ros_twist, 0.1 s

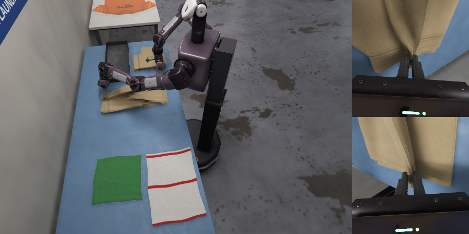R 338 -93 51, -32 53 -78, 40 -67 -62, 11. L 647 225 42, -14 61 -78, -41 68 61, 6. Base. Camera -189 967 1105, 22 -56 -80, -93 -36 0

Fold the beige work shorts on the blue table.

right_twist: {linear: {x: 0.011, y: -0.016, z: -0.044}, angular: {x: 0.00, y: 0.00, z: 0.00}}
right_gripper: {position: 0.005}
left_twist: {linear: {x: 0.012, y: -0.007, z: -0.017}, angular: {x: 0.15, y: 0.12, z: 0.02}}
left_gripper: {position: 0.006}
cmd_vel: {linear: {x: 0.000, y: 0.000}, angular: {z: 0.00}}
